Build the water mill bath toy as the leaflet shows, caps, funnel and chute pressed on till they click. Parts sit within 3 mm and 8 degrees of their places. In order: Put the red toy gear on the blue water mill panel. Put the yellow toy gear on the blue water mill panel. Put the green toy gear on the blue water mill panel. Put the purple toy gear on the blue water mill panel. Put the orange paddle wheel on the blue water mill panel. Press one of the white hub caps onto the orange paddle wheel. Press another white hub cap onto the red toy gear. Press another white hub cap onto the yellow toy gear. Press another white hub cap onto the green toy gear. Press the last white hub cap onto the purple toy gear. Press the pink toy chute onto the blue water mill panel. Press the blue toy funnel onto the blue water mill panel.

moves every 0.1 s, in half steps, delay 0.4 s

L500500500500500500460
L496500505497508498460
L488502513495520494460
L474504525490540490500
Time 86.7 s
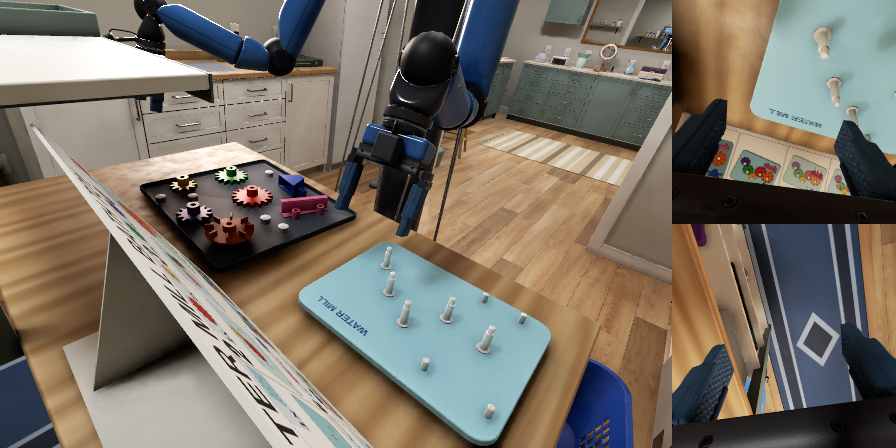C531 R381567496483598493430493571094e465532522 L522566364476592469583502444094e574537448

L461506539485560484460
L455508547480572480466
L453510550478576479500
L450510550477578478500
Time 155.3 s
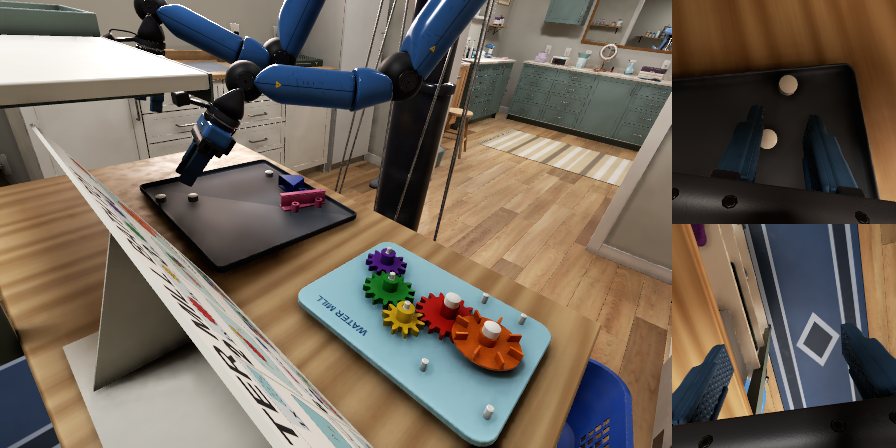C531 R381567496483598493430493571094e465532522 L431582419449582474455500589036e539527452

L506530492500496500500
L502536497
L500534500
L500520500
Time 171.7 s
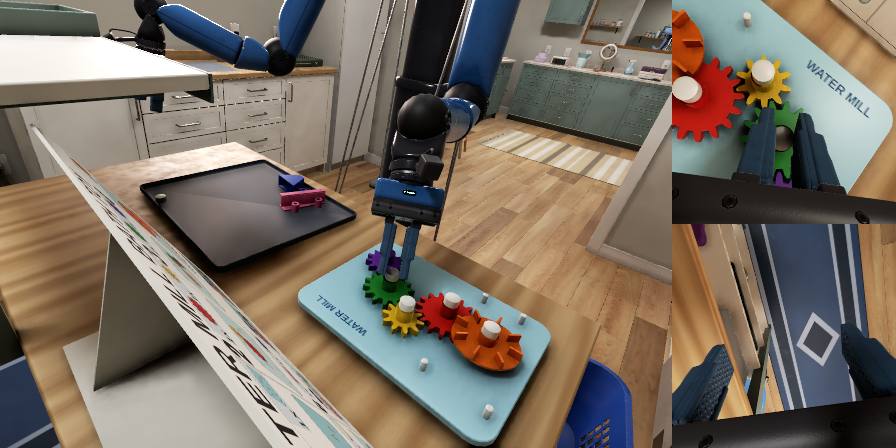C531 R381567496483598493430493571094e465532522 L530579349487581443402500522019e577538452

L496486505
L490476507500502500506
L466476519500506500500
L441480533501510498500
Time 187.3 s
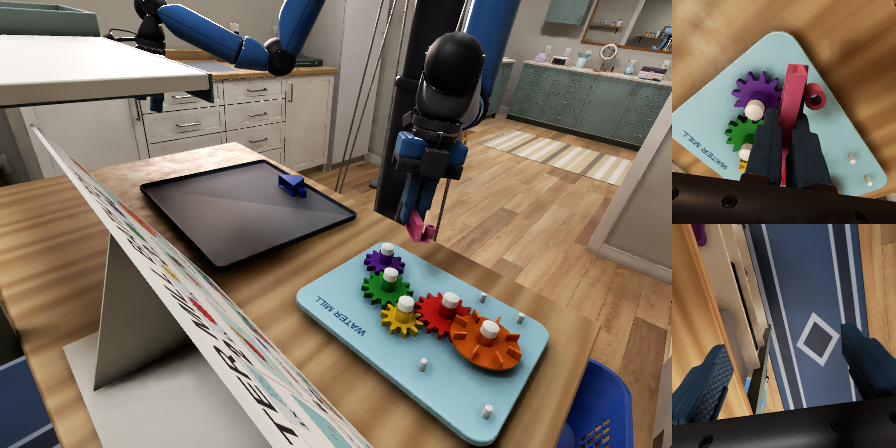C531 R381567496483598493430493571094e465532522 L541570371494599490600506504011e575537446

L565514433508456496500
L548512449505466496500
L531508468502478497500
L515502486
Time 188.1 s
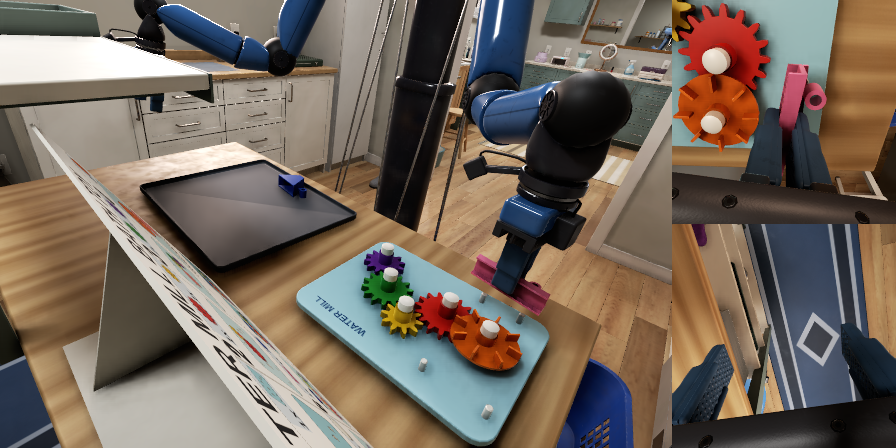C531 R381567496483598493430493571094e465532522 L569575343500600501577500564011e578529421

L492516501
L494518501
L499518502499498502500
L500518500
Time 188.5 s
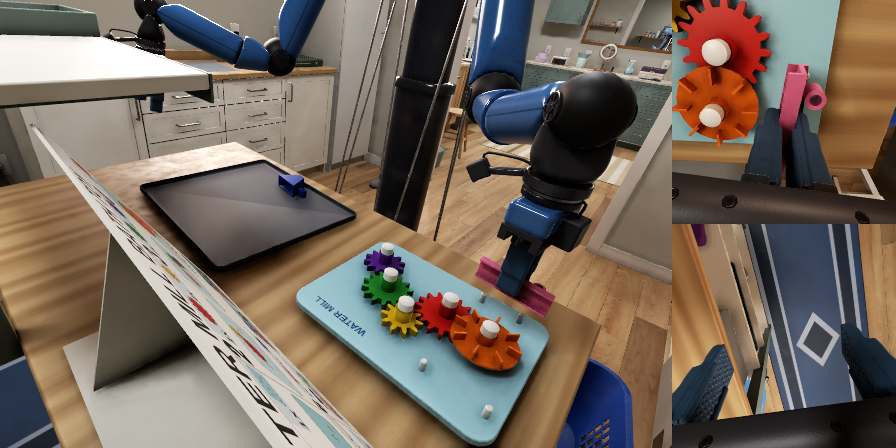C531 R381567496483598493430493571094e465532522 L569575343500600500577500564011e578529421

L500518500500500500500
L500516500
L500516500
L500518500
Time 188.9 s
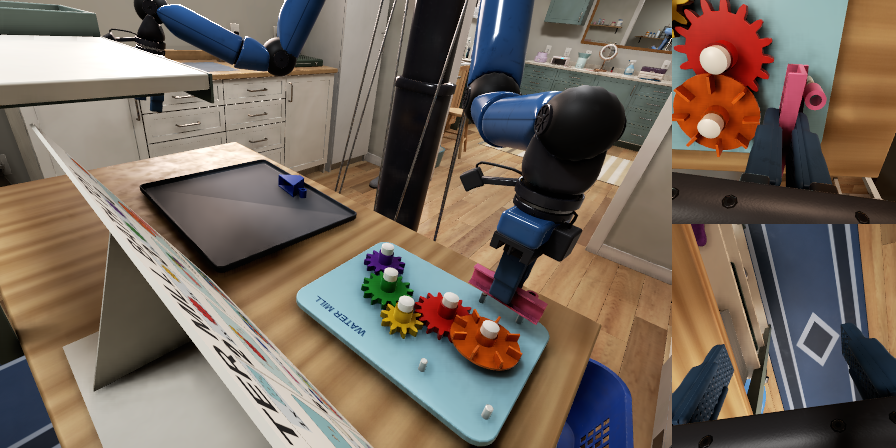C531 R381567496483598493430493571094e465532522 L568578343500600500576500565011e578529422

L500518500
L500520500
L500522500
L500518500
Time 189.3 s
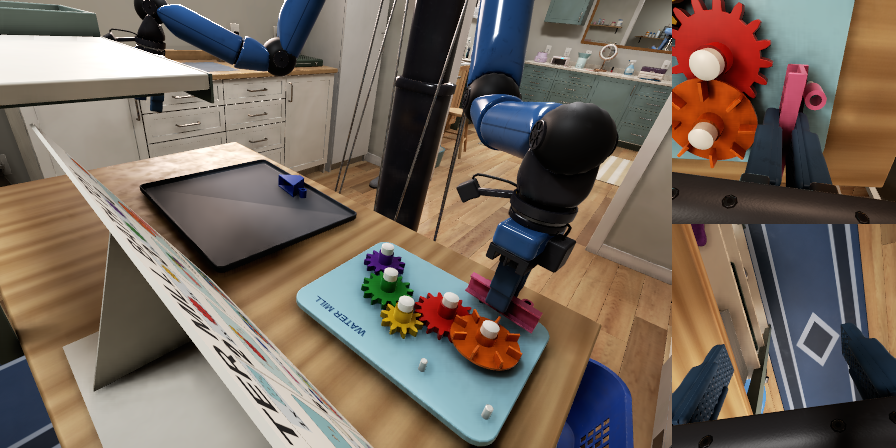C531 R381567496483598493430493571094e465532522 L568583343500600500576500565011e578529422

L500518500
L498518499
hold
hold
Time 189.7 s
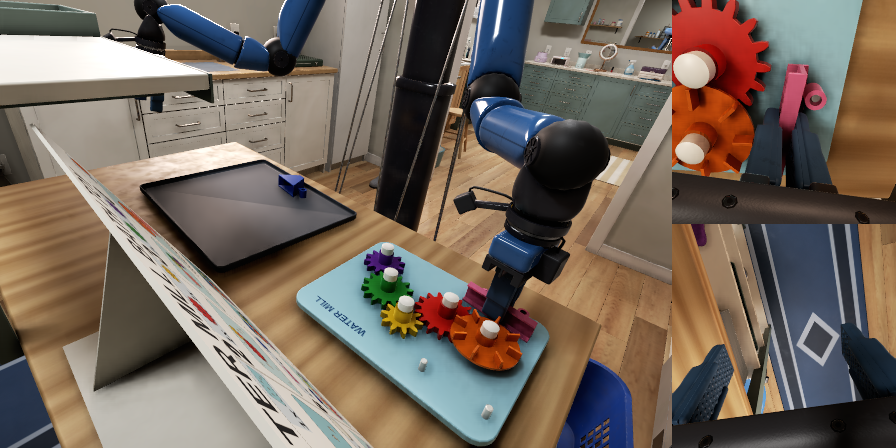C531 R381567496483598493430493571094e465532522 L568587343500600500576500565011e578529422

L499508502
L499498502
L497496500
hold
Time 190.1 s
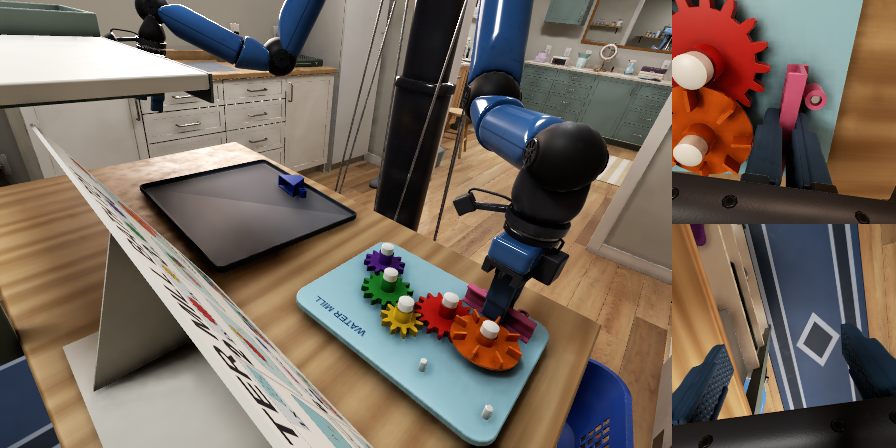C531 R381567497483598492430493571094e465532522 L568587343500600500576500565011e578529422

hold
L500496500500500500510
L500496500500500500508
hold
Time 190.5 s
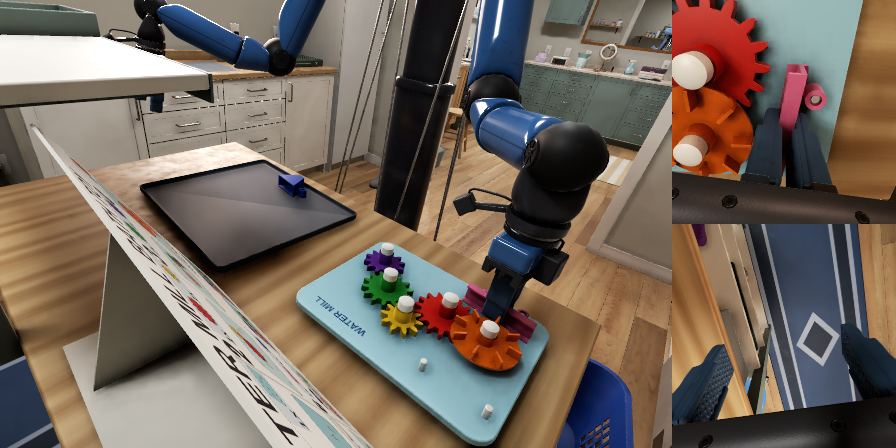C531 R381567496483598493430493571094e465532521 L568587343500600500576500565011e578530422

hold
hold
hold
L500496500
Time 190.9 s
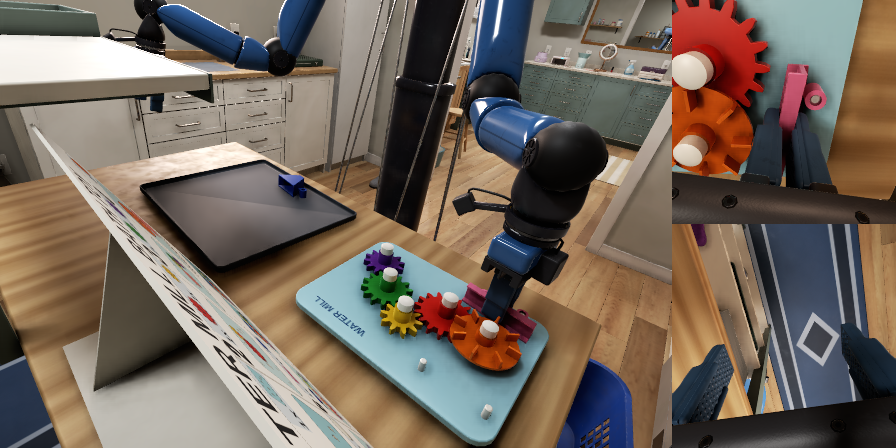C531 R381567496483598493430493571094e465532522 L568587343500600500576500565011e578529422

L500484500
L499466502
L492454511499500502500
L478452526499500502540
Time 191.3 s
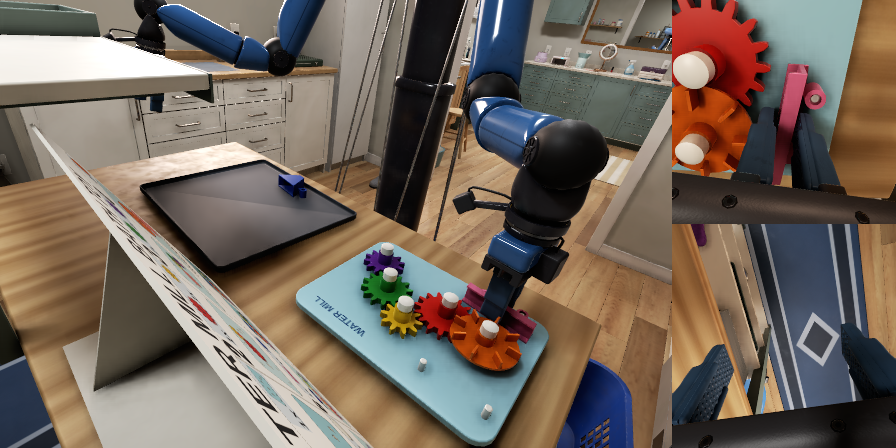C531 R381567496483598493430493571094e465532522 L568586343500600500576500565019e578529422

L459466552499500502540
L442482571496502502540
L432490581495502504540
L429492585495500504540
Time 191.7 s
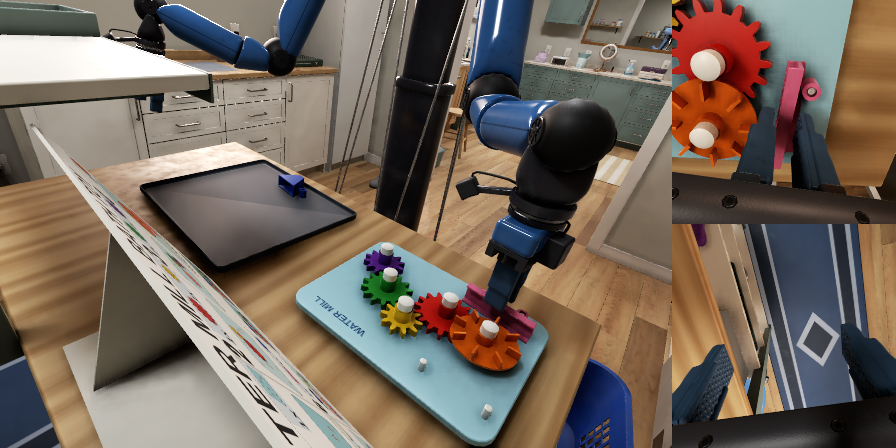C531 R381567496483598493430493571094e465532522 L567580344500600499576501565019e577530423

L429496585496500502530
L429498585498502503500
L428500583
L428502583499500502500
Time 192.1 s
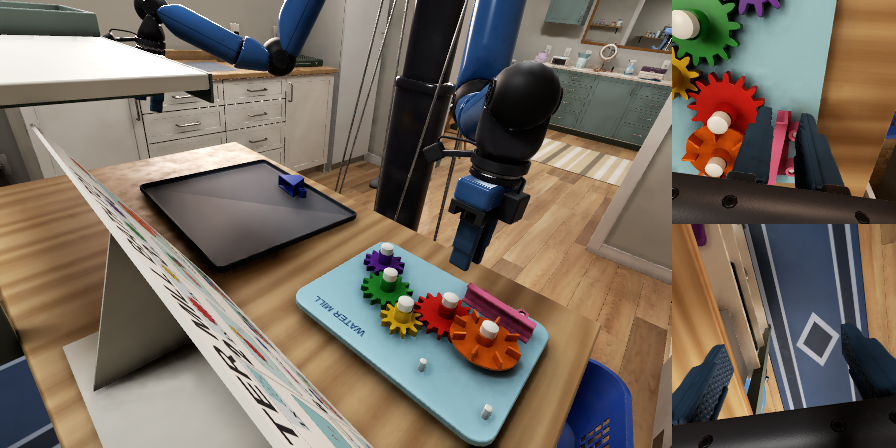C531 R381567496483598493430493571094e465532522 L555574358498600496577504564030e576534435

L429506585
L429508585502502501500
L428510586
L428512586
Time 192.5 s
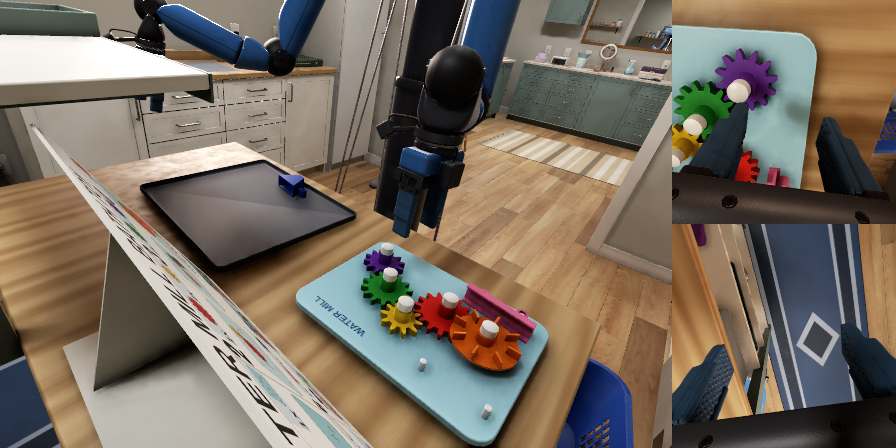C531 R381567496483598493430493571094e465532522 L540574376497600493577507563060e576538449

L429514585504500501500
L429514585506502499500
L429516585
L428518586506500499500
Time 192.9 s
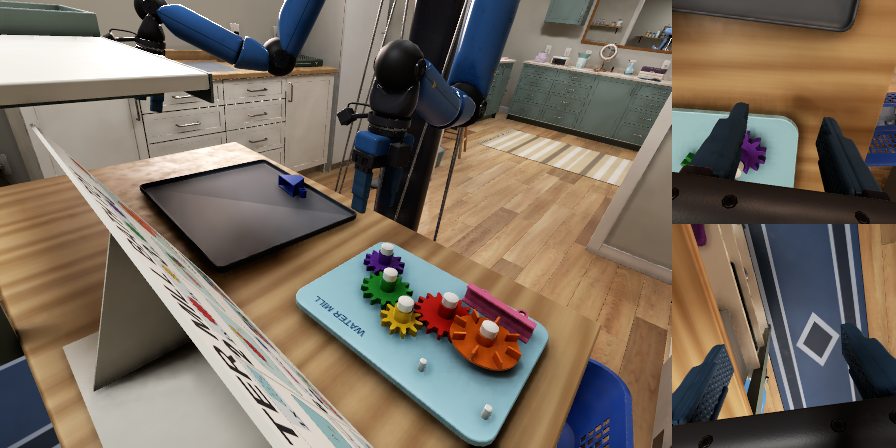C531 R381567496483598493430493571094e465532522 L524575395497600493578507563060e577539457

L428518586506500499500
L428516583506502499500
L431516583506502499500
L435516577504500498500
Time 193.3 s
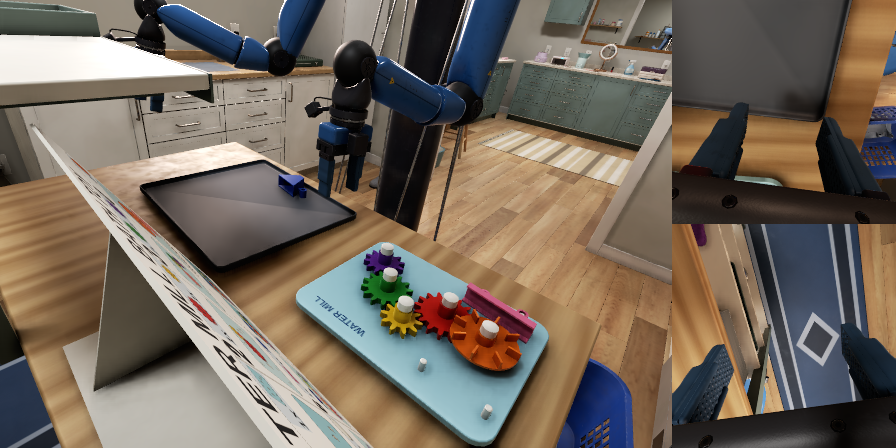C531 R381567496483598493430493571094e465532522 L509578414498600495578505562060e576539458

L450514557503500500500
L467508538
L486504519503500500500
L495500506
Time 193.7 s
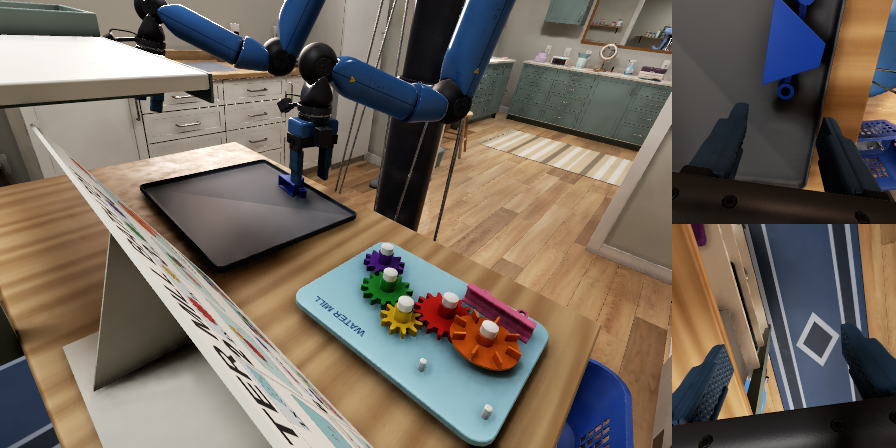C531 R381567496483598493430493571094e465532522 L494582432499600498579502562060e569538458

hold
hold
L498512499
L498524499500502500500
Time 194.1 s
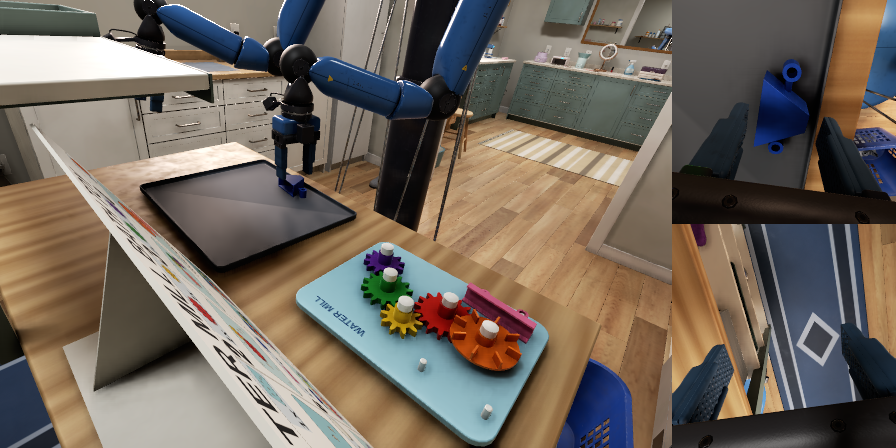C531 R381567496483598493430493571094e465532522 L486584442500600500579500562060e563537458

L500528497
L501526498
L501514498500502503500
L500504500
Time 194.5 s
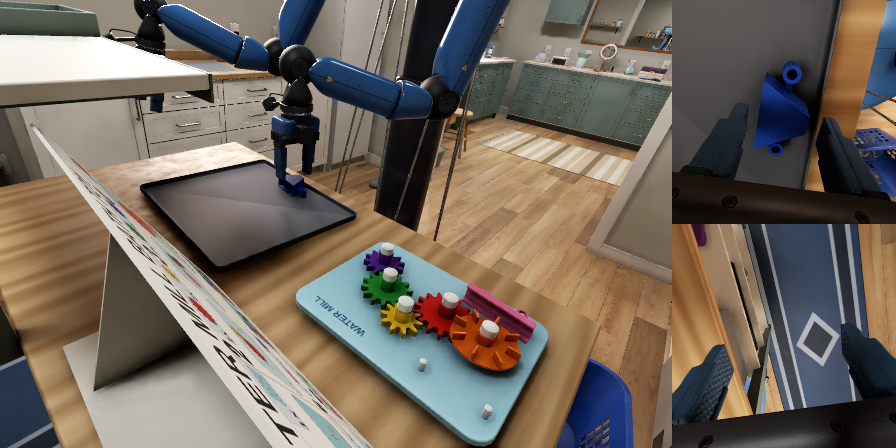C531 R381567496483598493430493571094e465532522 L486585442500600500579500562060e563537458

L500500500500500500500
L500500500500500500460
L500498500500500500460
L500498500500500500460
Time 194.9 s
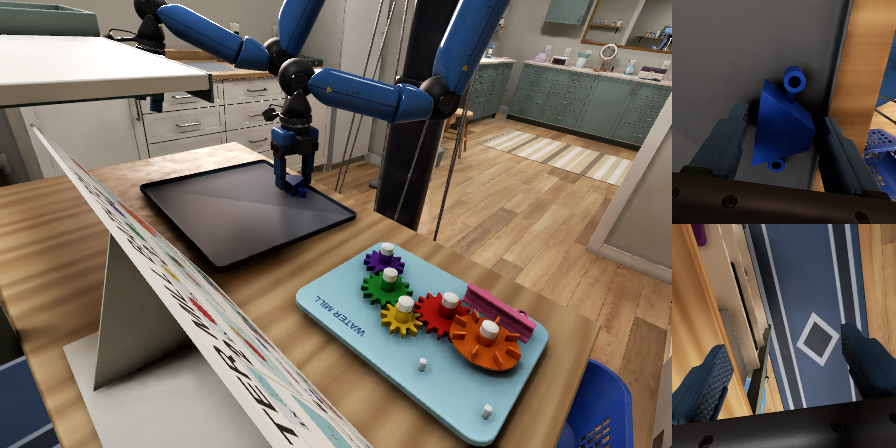C531 R381567496483598493430493571094e465532522 L486590441500600500580500560060e564537458

hold
hold
L500500500500500500460
L500500500500500500490
L500500500500500500490
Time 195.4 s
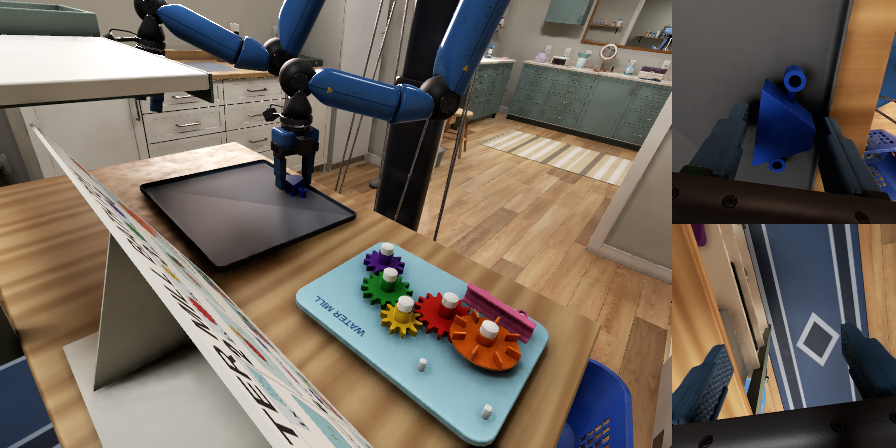C531 R381567496483598493430493571094e465532522 L486590441500600500580500560053e564537458

L500500500500500500490
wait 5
L500486500
L501468498499498502500
L506446489496496505500
L512430474493492512500
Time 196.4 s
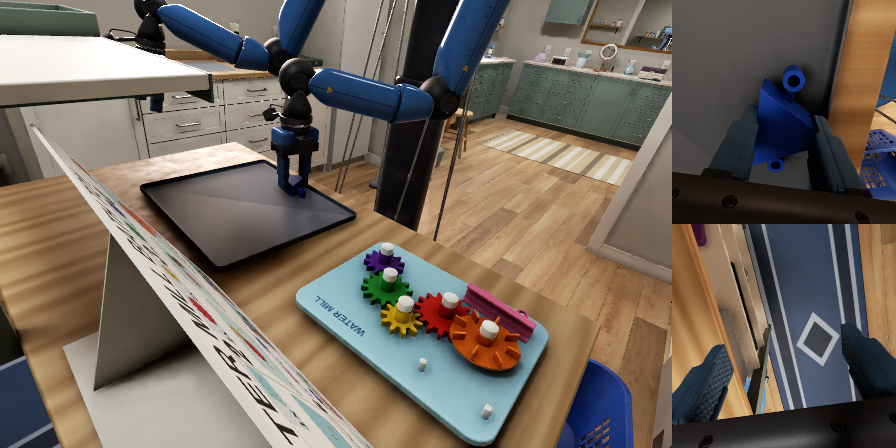C531 R381567496483598493430493571094e465532522 L486590441500600501580500560043e564537458

L519426454489486522500
L527430438484480528500
L530430430483478532500
L531430428485478534500
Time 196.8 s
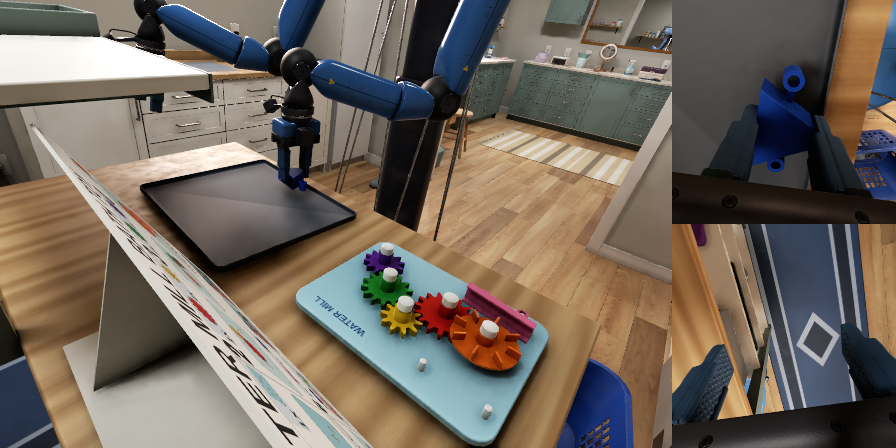C531 R381567496483598493430493571094e465532522 L486583440498600499579502561043e564537458

L529432432488480533500
L525438436489482532500
L519452454492486524500
L513470470494490515500
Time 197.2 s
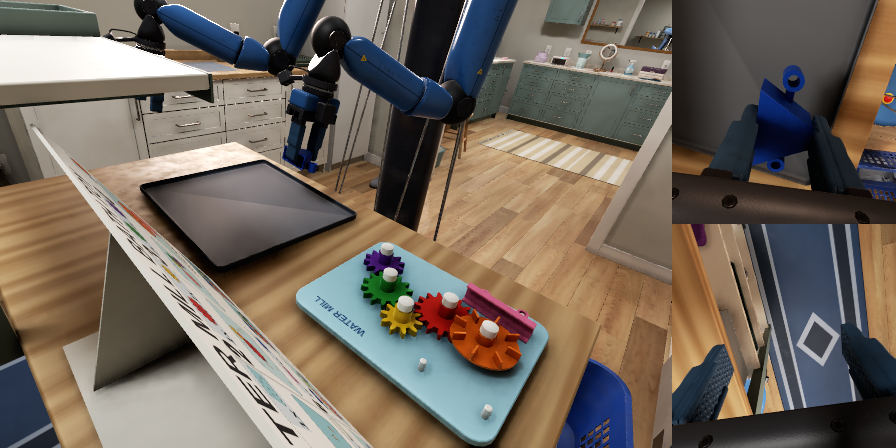C531 R381567496483598493430493571094e465532522 L491567428478597488567524570043e574538460

L506486485
L501496496499498502500
hold
hold
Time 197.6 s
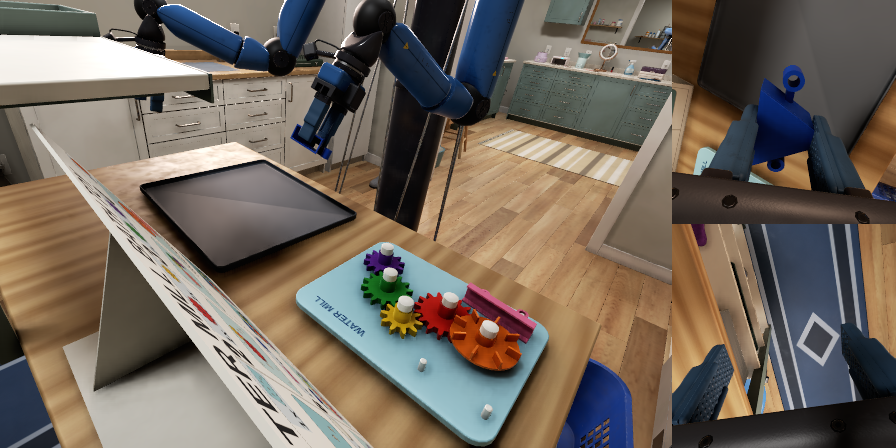C531 R381567496483598493430493571094e465532522 L496554415459588477550543575043e582539462

R500500500
R500508500e500510500 L502508501e502510501
R500524500e500526500 L502524501e502526501
R500540500e502538501 L500540500e502538501
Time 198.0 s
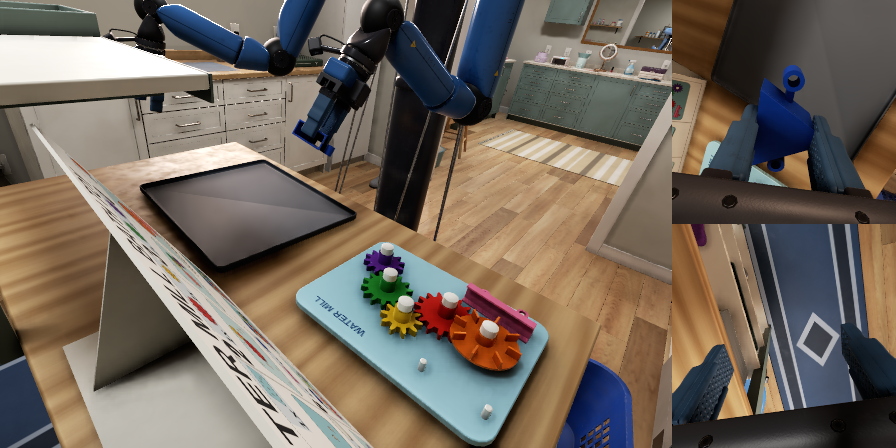C531 R381567496483598493430493571094e465532522 L497552413457587475547545576043e583539463

R500550500e503542500 L498550499e505540504
R500550500e503542500 L500548500e505540504
R500542500e502542501 L500542500e503540502
R502536501e500540500 L500536500e500540500
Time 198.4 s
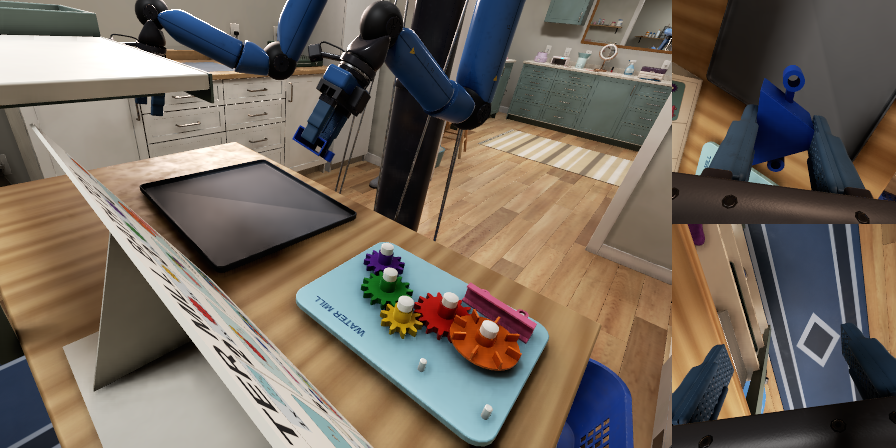C531 R381571496483598493430493571094e465534522 L497556413457587474547546576043e584541463

R502530501e498538499 L500530500e497540498
R500516500e496530499 L500516500e495532496
hold
hold
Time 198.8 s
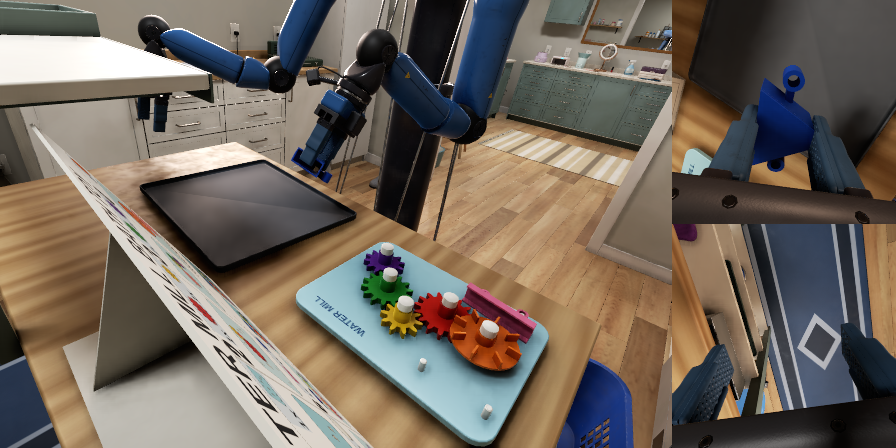C531 R381581496483598493430493571094e465543522 L497566413457587475547545576043e584550463

hold
hold
L508498486
L515496466500502497500
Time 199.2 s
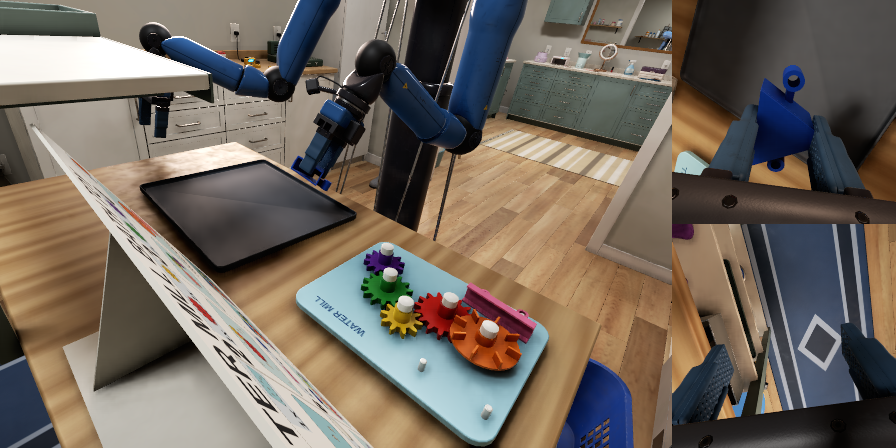C531 R381584496483598493430493571094e465549521 L497569413457587475547545576043e583557463

L524494441500502493500
L533492419500502490500
L538492409500502490500
L540492403501502488500
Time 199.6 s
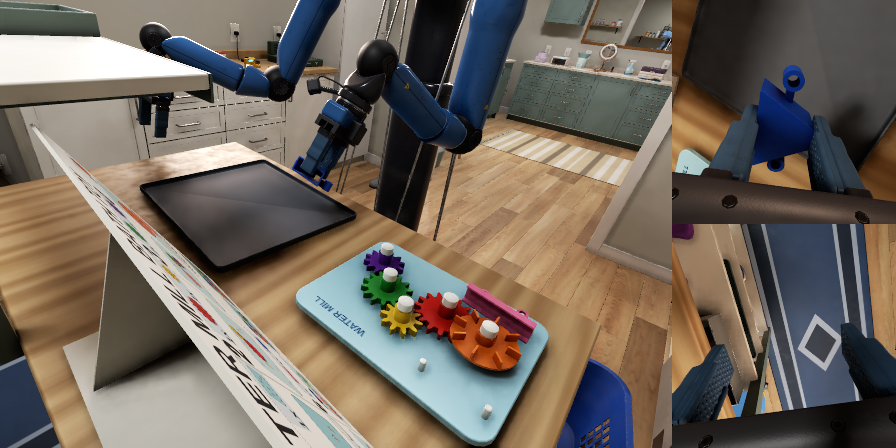C531 R381584496483598493430493571094e465549522 L498569411457587475547545576043e583556463

L541492401501502488500
L543492402501502488500
L542494404501502488500
L542496404502502487500
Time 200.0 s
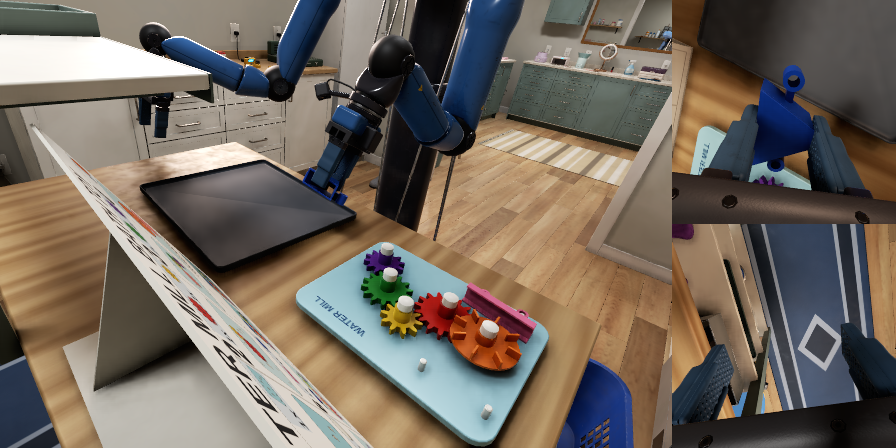C531 R381584496483598493430493571094e465549522 L505568393463590476552541575043e577556457

L543498402502502487500
L544500403502504487500
L546504405505504486500
L547506407505502486500
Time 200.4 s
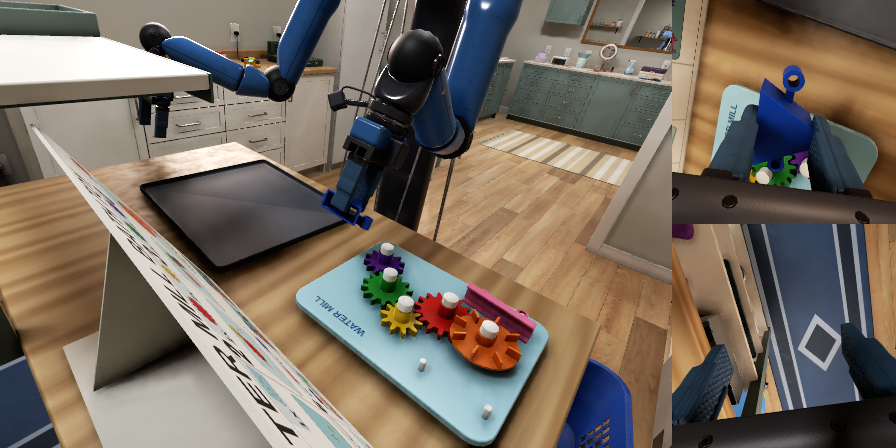C531 R381584496483598493430493571094e465549522 L514566371470593478556535575043e570553443

L547508407508502486500
L548512409509504484500
L550514410511504486500
L549516411511504486500
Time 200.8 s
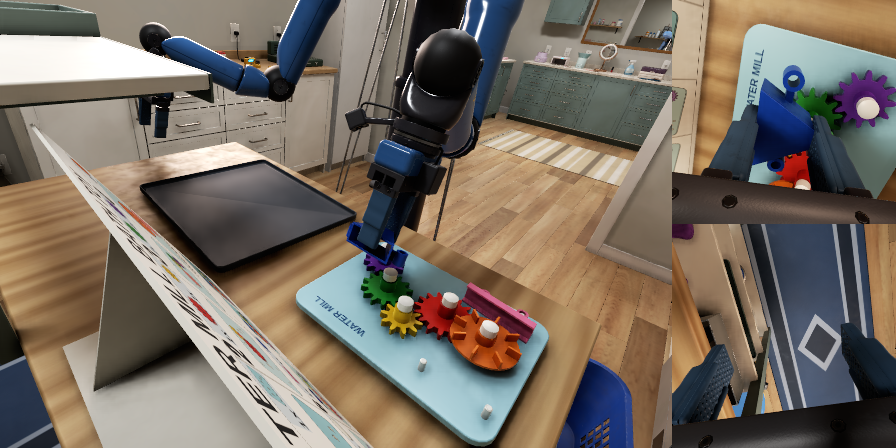C531 R381584496483598493430493571094e465549522 L524567350479596483562526574043e566548427

L546518415511504486500
L543518422511502486500
L534514441508502489500
L521508461505502494500
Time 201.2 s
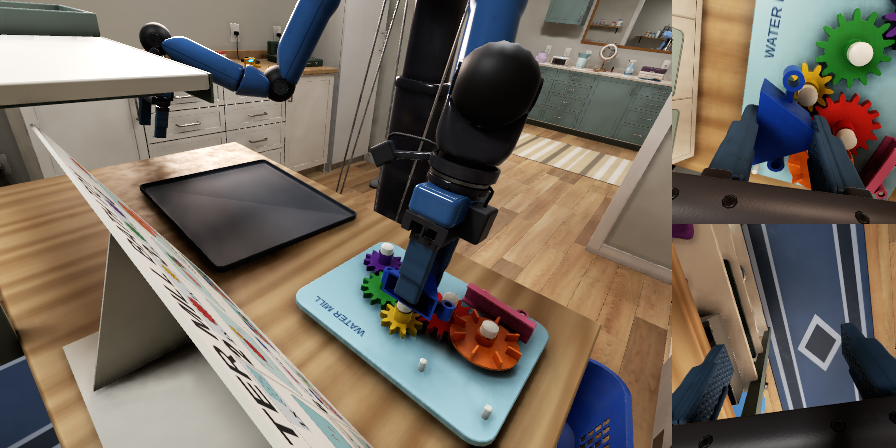C531 R381584496483598493430493571094e465549522 L535570329489599492566513574043e565537409

L509504482
L501500496
hold
hold
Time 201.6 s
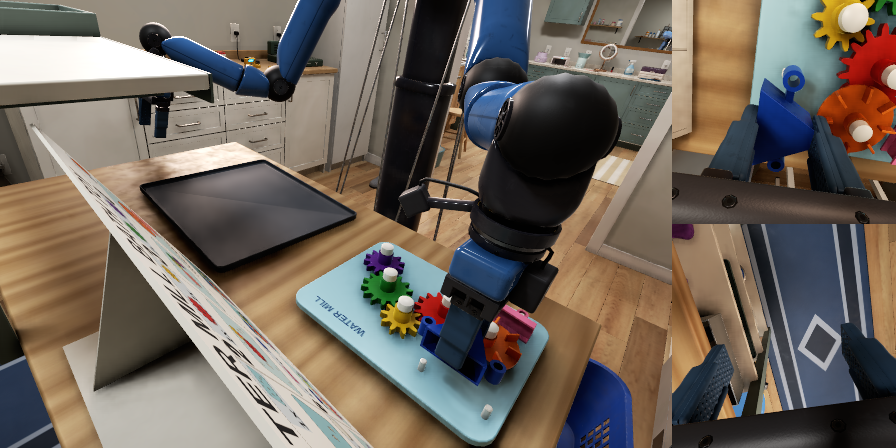C531 R381584496483598493430493571094e465549522 L544574314498600500568501573043e564521393

hold
L500500500
L500506500
L500518500501500498500
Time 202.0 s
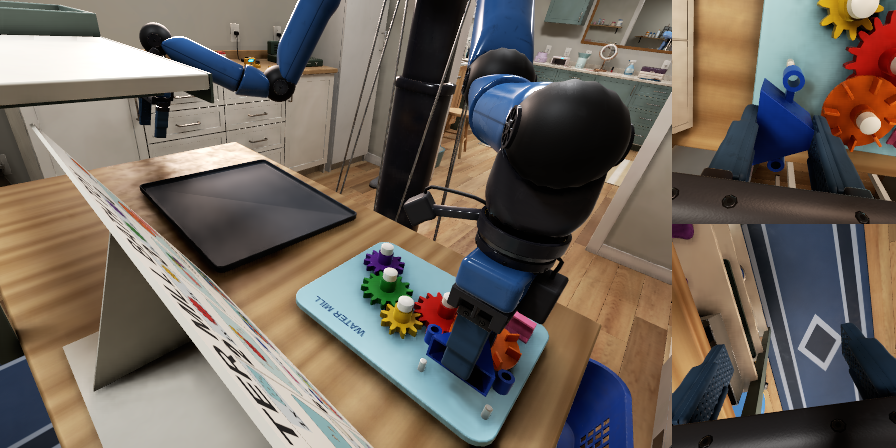C531 R381584496483598493430493571094e465549522 L544574313499600500568501573043e564518390

L499530502
L497536500
L497536500
L500526500
L500520500
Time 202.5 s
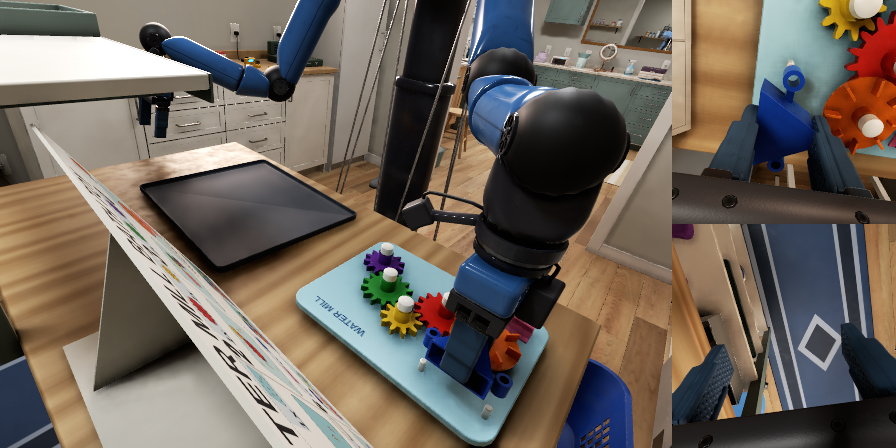C531 R381584496483598493430493571094e465549522 L544576313499600501568500573043e564517390

L499520502
L500518500
L500518500
L500516500
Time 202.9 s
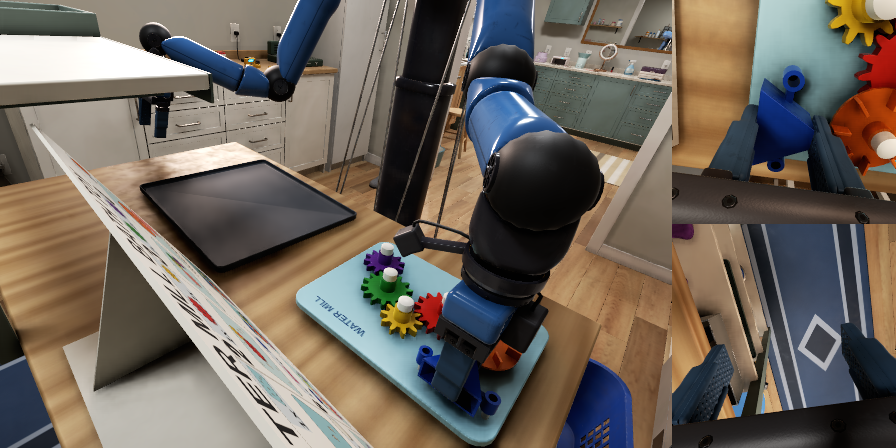C531 R381584496483598493430493571094e465549521 L544583313500600501568500573043e564516389

L499516502
hold
L499516502
hold
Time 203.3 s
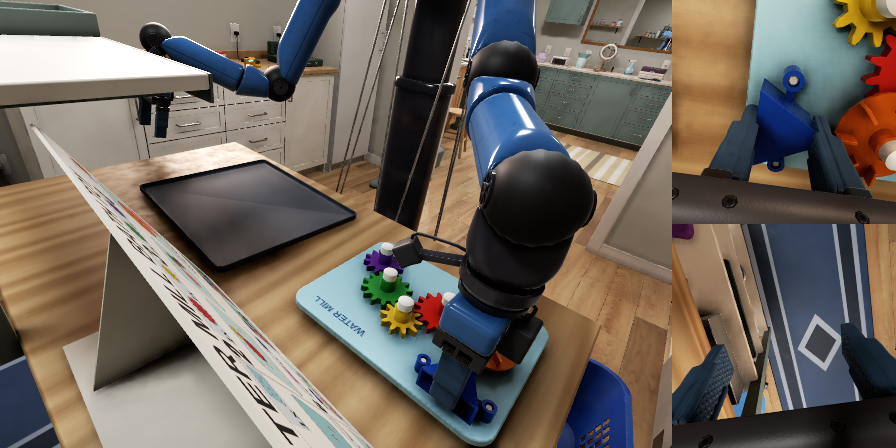C531 R381584496483598493430493571094e465549521 L544586313500600501568500573043e564515388

L499512502
L499502502
L499496502
hold
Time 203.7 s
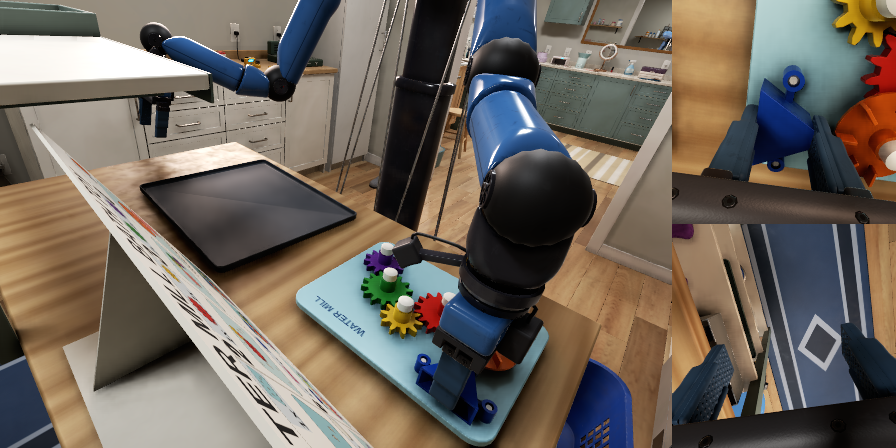C531 R381584497483598492430493571094e465549521 L544586313500600501568500573043e564514388

hold
hold
L499496502500500500510
hold
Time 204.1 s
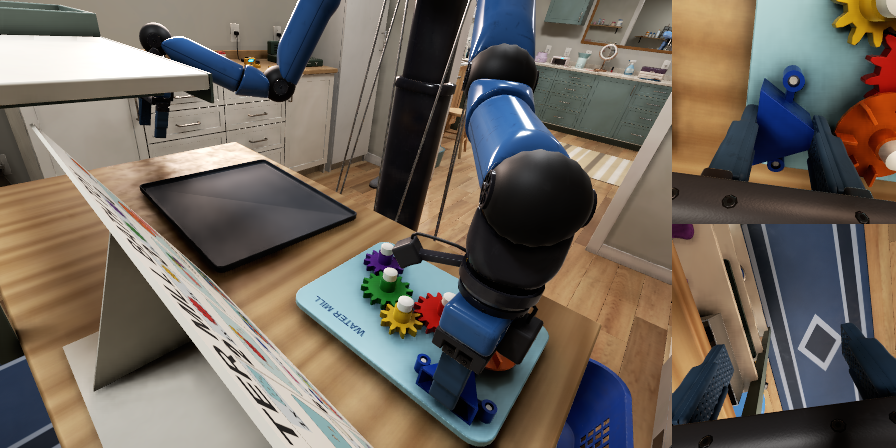C531 R381584496483598493430493571094e465549521 L544586313500600501568500573043e564516389

hold
hold
hold
L502498501
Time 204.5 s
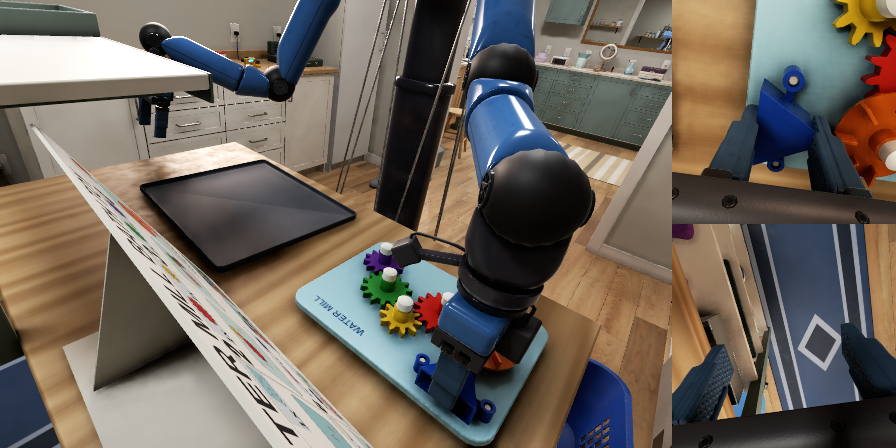C531 R381584496483598493430493571094e465549522 L544586313500600501569500573043e564516389

L502492501
L501478498
L504456495496498499540
L510428493486498502540
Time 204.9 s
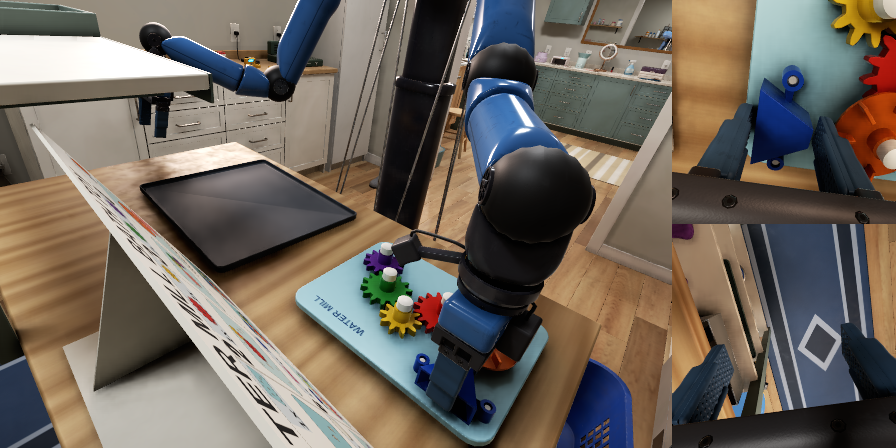C531 R381584496483598493430493571094e465549522 L544586313500600501569500573053e564516389

L520412490475496504527
L529404484464494505500
L536402482457494508500
L538404479456494509500
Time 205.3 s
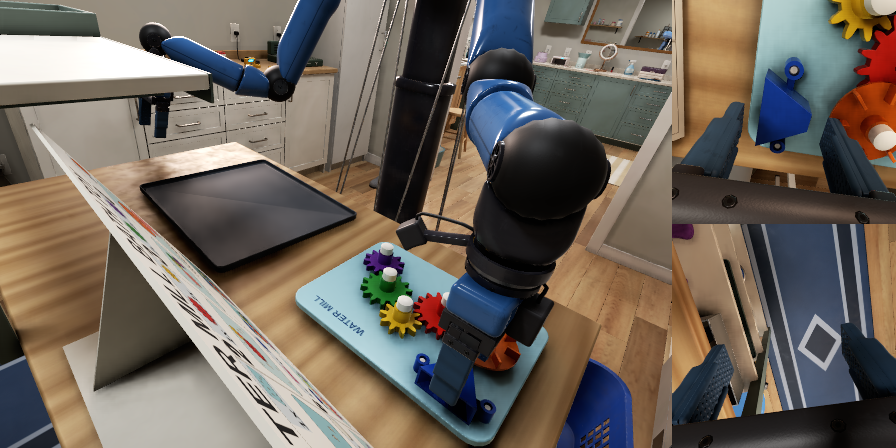C531 R381584496483598493430493571094e465549522 L545579312500600498568502573074e564518390

L534412481460494510500
L526434485470494507500
L517458490480496503500
L506480495
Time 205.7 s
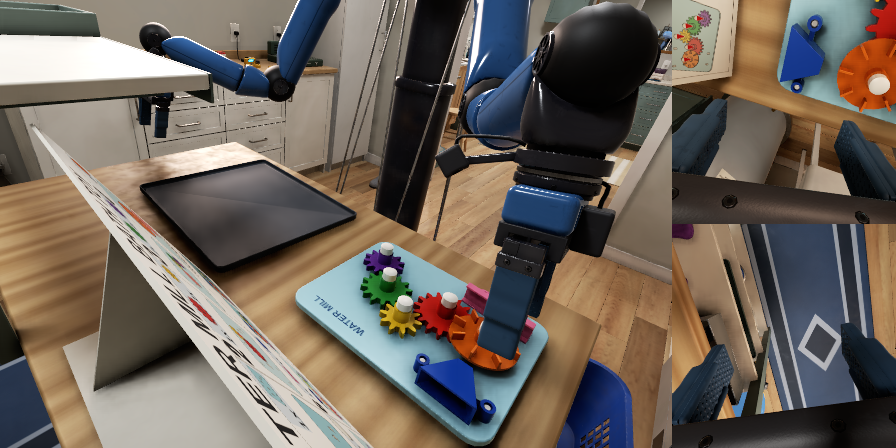C531 R381584496483598493430493571094e465549522 L552555308494594466564530571094e570531400

hold
hold
hold
hold
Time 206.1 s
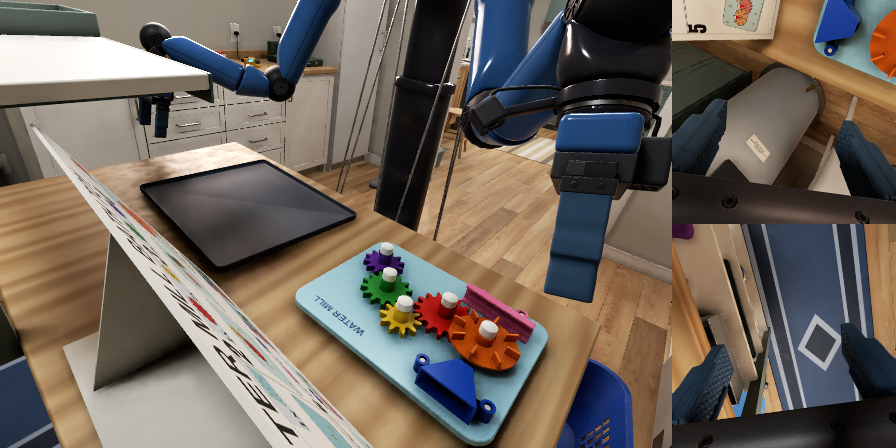C531 R381584496483598493430493571094e465549522 L556545306492587451560543567094e572533403

hold
hold
hold
hold
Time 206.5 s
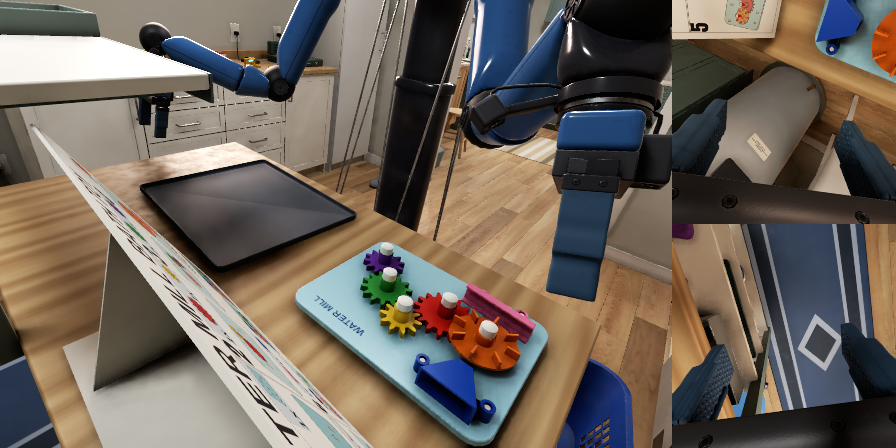C531 R381584496483598493430493571094e465549522 L556545306492587451560543567094e572533403

hold
hold
hold
hold
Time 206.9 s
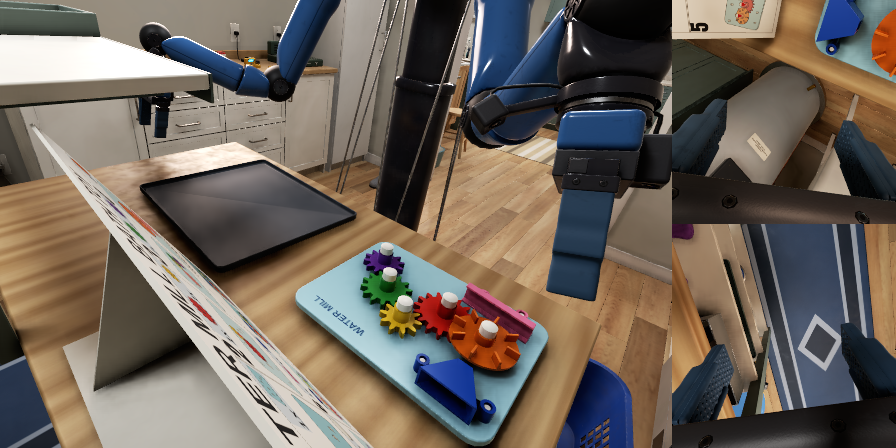C531 R381584496483598493430493571094e465549522 L556545306492587451560543567094e572533403

done
